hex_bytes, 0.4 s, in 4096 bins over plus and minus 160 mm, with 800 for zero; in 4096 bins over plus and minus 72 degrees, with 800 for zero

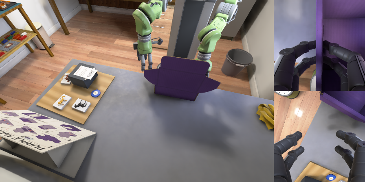R 18 524 573, 0 100 0, 20 0 -98, 69, tips 18 -43 147, 18 42 147, -18 42 146, -18 -43 147. L 301 605 475, -4 92 -38, -96 8 29, 4, tips 19 12 144, 18 -9 143, -18 -7 143, -18 13 144. Base. Camera 645, -3 81 59, 100 4 0

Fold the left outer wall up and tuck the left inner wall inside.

8207FD7F08007FB8007358008008008008008008008008008008008007F47E67F57FC8027FEFEE7F87CB7DE8008407CC80084E7CC8007B57DF87279B800
